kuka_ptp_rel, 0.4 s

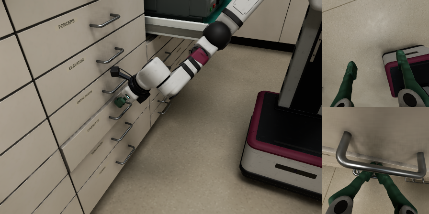R joints 22 33 48 -12 -73 89, 395 -616 69, -8 -68 -73, -100 6 6, 0. L joints 10 -10 104 -10 -113 1, 372 212 61, 0 0 -100, 0 -100 0, 100. Torso joints 411. Camera 954 -208 556, -72 -33 -60, -41 91 -2

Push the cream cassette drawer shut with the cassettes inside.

R: PTP_REL {A1 1.81, A2 1.17, A3 -5.19, A4 0.75, A5 3.60, A6 -0.56}
R: GRIP(0.4)
L: PTP_REL {A1 0.07, A2 -0.17, A3 -0.09, A4 -0.29, A5 0.00, A6 -0.04}
